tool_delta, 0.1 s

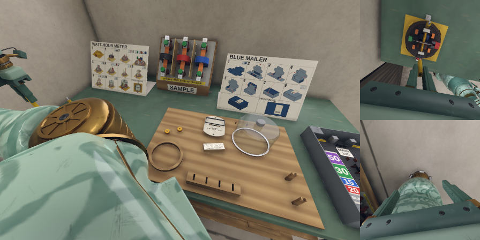R 216 928 -246, -1 100 0, -13 0 -99, 110. L -574 298 427, 0 100 1, 97 0 -25, 13. Base. Head 58 44. Camera 1369, 0 69 72, 100 0 0

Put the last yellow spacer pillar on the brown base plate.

L500500506500500500487 B500500500
